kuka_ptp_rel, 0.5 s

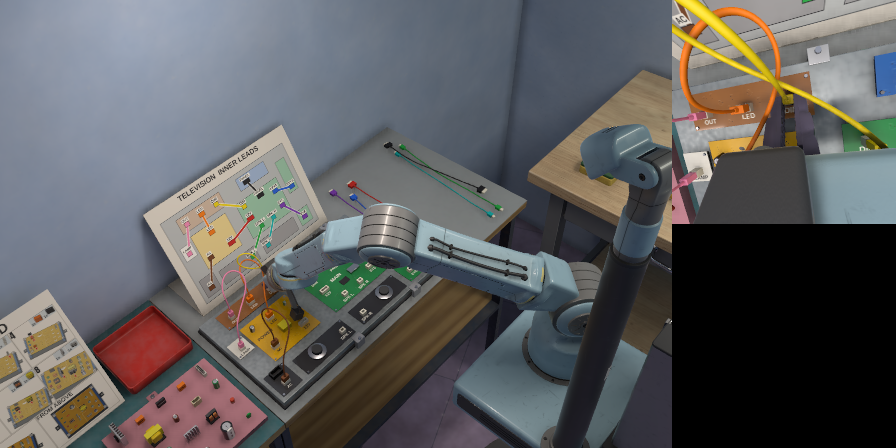R joints -47 56 -26 92 -40 3 76, 671 286 58, 64 0 -77, 0 -100 0, 10. Torso joints 574. Base. Camera -267 877 1343, 53 -46 -71, -71 -70 -7

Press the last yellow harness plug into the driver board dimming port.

PTP_REL {A1 -0.11, A2 1.06, A3 -0.36, A4 -0.45, A5 0.47, A6 -0.61, A7 0.36}
GRIP(0.3)
